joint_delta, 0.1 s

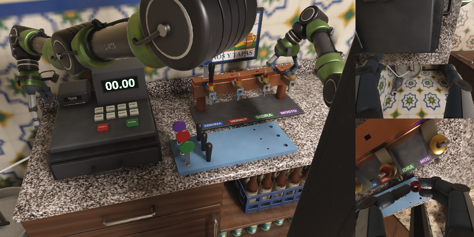R joints 14 27 85 40 -101 108, 635 -286 1118, 3 -2 -100, -35 -93 1, 14, tips 0 -16 129, 12 15 131, -12 15 130. L joints 35 63 24 -28 -116 -48, 580 627 1149, 0 0 -100, -99 12 0, 126, tips 0 75 145, 12 -74 147, -12 -74 147. Torso joints 825. Base. Camera -289 327 1687, 79 -15 -60, -21 -98 -4

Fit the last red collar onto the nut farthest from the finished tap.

R552596369522486446497t500501499i500499499m500499499 L500500501500500500500 B500500500
